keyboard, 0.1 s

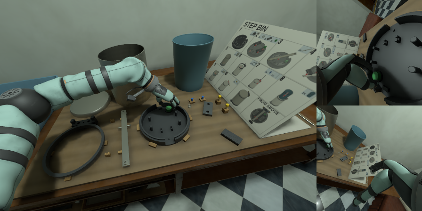R 265 37 97, 0 100 0, 25 0 97, 81, tips 13 -10 103, 18 89 104, 3 90 105. L 10 353 378, 11 95 29, -93 0 36, 30, tips 13 -18 104, 18 -61 105, 4 -61 105. Base. Camera 1202, -6 68 74, 100 9 0

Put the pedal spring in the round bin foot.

L> r7 k1 q2
